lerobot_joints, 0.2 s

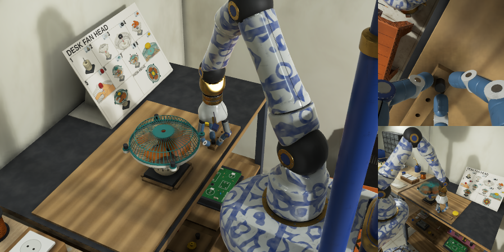R joints 27 29 -7 122 8 30 -40, 382 -207 37, -1 1 -100, 100 0 -1, 22, tips 0 -19 147, 17 9 147, -16 9 146. Torso joints 556. Base. Camera -107 801 960, 39 -69 -61, -88 -47 -4
{"j1.pos": 26.7, "j2.pos": 29.3, "j3.pos": -7.3, "j4.pos": 121.6, "j5.pos": 7.7, "j6.pos": 30.2, "j7.pos": -40.1, "grip.pos": 15, "thumb_x.pos": 0.0, "thumb_y.pos": -19.0, "thumb_z.pos": 146.7, "index_x.pos": 16.7, "index_y.pos": 9.4, "index_z.pos": 146.8, "middle_x.pos": -16.3, "middle_y.pos": 9.4, "middle_z.pos": 146.3, "t1.pos": 555.7, "forward.pos": 0.0, "left.pos": 0.0, "turn_left.pos": 0.0}

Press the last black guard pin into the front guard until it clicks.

{"j1.pos": 26.7, "j2.pos": 29.4, "j3.pos": -7.2, "j4.pos": 121.6, "j5.pos": 7.8, "j6.pos": 29.9, "j7.pos": -40.1, "grip.pos": 14, "thumb_x.pos": 0.0, "thumb_y.pos": -16.5, "thumb_z.pos": 146.8, "index_x.pos": 14.4, "index_y.pos": 8.2, "index_z.pos": 146.8, "middle_x.pos": -14.4, "middle_y.pos": 8.4, "middle_z.pos": 146.4, "t1.pos": 555.7, "forward.pos": 0.0, "left.pos": 0.0, "turn_left.pos": 0.0}
